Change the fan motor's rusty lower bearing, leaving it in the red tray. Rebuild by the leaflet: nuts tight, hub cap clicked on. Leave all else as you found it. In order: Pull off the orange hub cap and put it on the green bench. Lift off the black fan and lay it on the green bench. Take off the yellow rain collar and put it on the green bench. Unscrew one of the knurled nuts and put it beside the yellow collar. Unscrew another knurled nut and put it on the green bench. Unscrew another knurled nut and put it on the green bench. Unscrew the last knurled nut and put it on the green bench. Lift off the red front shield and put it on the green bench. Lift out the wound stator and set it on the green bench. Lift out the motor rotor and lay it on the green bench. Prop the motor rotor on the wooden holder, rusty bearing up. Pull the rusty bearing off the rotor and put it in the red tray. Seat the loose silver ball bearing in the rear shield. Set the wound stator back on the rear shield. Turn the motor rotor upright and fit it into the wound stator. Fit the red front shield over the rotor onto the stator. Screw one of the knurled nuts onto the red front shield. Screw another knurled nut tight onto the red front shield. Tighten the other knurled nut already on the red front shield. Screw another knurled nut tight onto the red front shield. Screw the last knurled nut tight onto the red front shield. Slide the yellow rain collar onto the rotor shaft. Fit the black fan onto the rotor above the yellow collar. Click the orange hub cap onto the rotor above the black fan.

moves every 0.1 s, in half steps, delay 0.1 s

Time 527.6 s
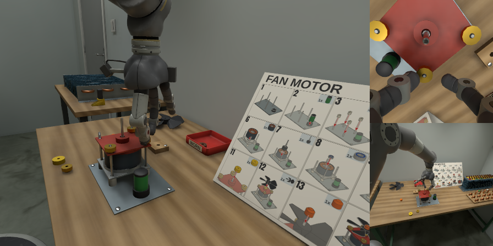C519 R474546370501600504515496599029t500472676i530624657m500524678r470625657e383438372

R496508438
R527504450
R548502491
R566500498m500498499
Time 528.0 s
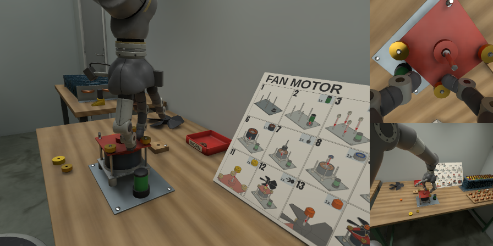C519 R475547362500600505515495599031t500474676i530624657m500528679r470625657e386441368

R567502488t500499500m500495498
R537498522m500496498
R504492564m500499500
R473492550
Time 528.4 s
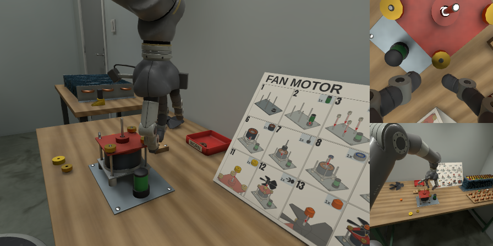C519 R486547368500600505515495599028t500473676i530624657m500524678r470625657e392446370

R452498509
R434502502t500501500
R427508513
R457510485
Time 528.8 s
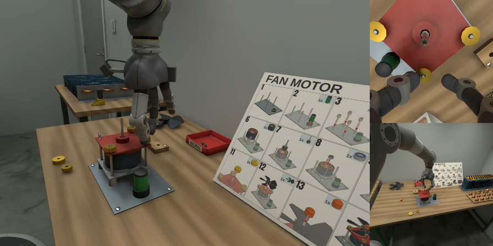C519 R476546369501600504515496599030t500471676i530624657m500524678r470625657e383438372

R496508444
R527506452
R547502487
R564500494
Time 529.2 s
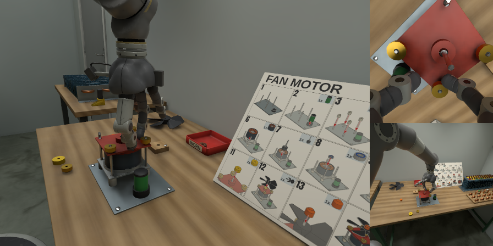C519 R476547363500600505515495599031t500473676i530624657m500528679r470625657e386441369

R565502486
R537498518m500496499
R504492558m500499499
R473492548
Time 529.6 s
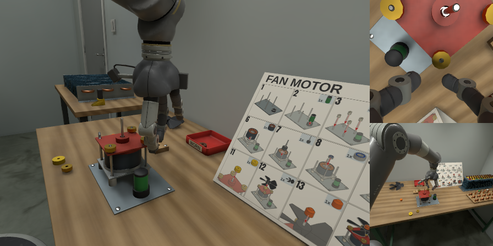C519 R486547367500600505515495599027t500473676i530624657m500524678r470625657e392446370

R453498513
R436502506500500500500
R429506517
R457508487m500500501
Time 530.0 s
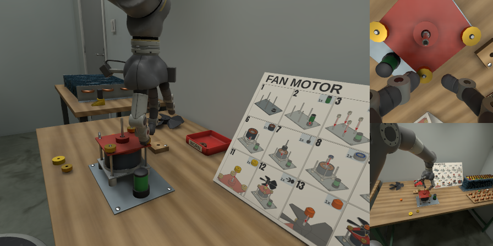C519 R474546370501600504515496599029t500472676i530624657m500524678r470625657e383438372

R494508444
R527506452
R547502487
R564500494
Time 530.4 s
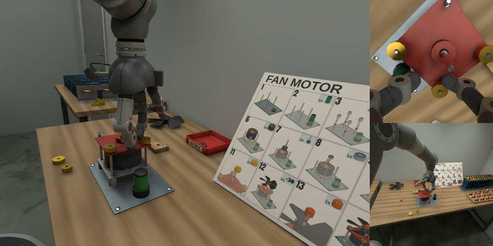C519 R476547363500600505515495599031t500473676i530624657m500527679r470625657e386441369

R567502486m500496498
R539498516m500496498
R504492558m500499499
R473492548
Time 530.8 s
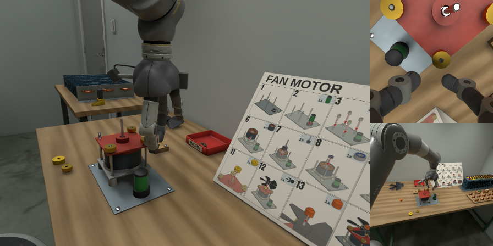C519 R486547365500600504515496599027t500473676i530624657m500524678r470625657e392446370

R453498515
R436502506
R429506515
R457510487
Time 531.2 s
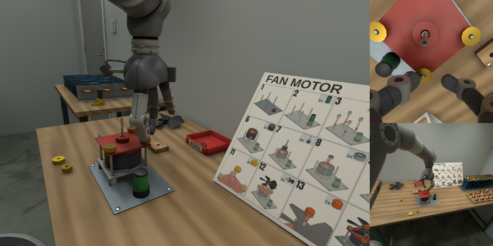C519 R476546369501600504515496599029t500472676i530624657m500524677r470625657e383438372

R496508444
R527506452
R547502485
R564500494
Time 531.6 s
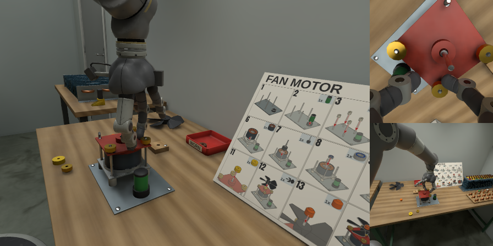C519 R477547363501600505514495599032t500473676i530624657m500528678r470625657e386441369

R567504480m500496500
R541502483
R512498497
hold
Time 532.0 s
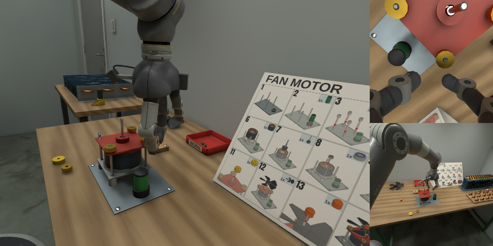C519 R487547360500600504515496599028t500473676i530624657m500524678r470625657e393447368

R500500500
hold
hold
R500498502
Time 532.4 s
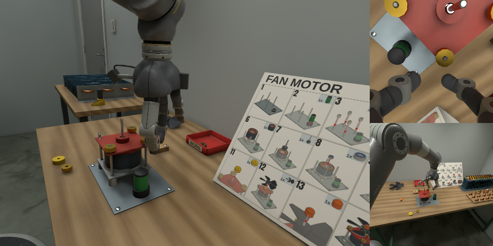C519 R487547360501600504515496599028t500473676i530624657m500524678r470625657e393447368

R500498504
hold
hold
hold
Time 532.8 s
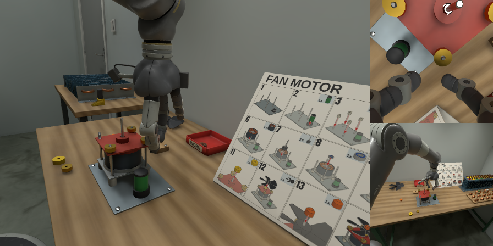C519 R487547361501600504515496599028t500473676i530624657m500524678r470625657e393447368

R493500516499496486500t500499500m500501500
R484500531496490472500
R472498528496488466500
R467502512498490466500
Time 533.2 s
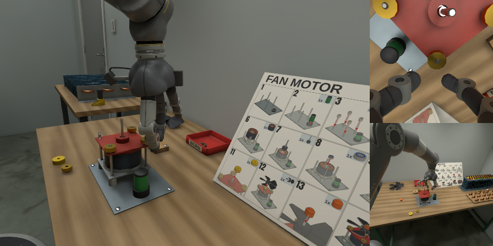C519 R484547366517598503508496600029t500473676i530624657m500525678r470625657e383438370

R468504502498490466500
R470504504498490470500
R482502503499494482500
hold
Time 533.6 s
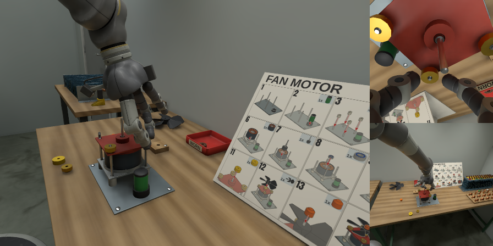C519 R478548366536593503501496600030t500472676i530624657m500525678r470625657e370430369

R502500498
hold
hold
Rt500504500m500495500
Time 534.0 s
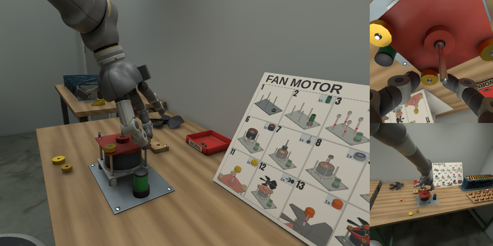C519 R478548366537593503501496600030t500472676i530624657m500525678r470625657e370430369

Rt500505500
Rm500494500
Rt500499500m500494500
Rt500499500m500494500
